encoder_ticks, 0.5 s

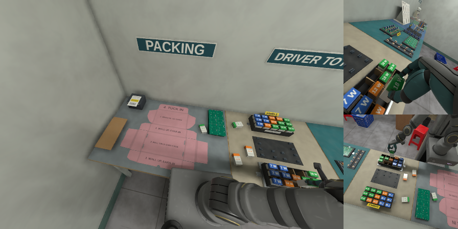R joints 103 24 24 119 21 -1 -4, 178 -459 143, 33 -3 -94, -8 -100 0, 22, tips 12 14 104, 12 62 105, 5 37 60. Torso joints 540. Base. Camera 14 166 752, 62 7 -78, 12 -99 0
3219,2321,2319,3401,2283,2031,2003,22,12,14,104,12,62,105,5,37,60,540,0,0,2048

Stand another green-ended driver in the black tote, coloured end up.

3011,2331,2112,3360,2305,2086,2025,7,13,22,103,13,55,104,5,37,58,540,0,0,2048
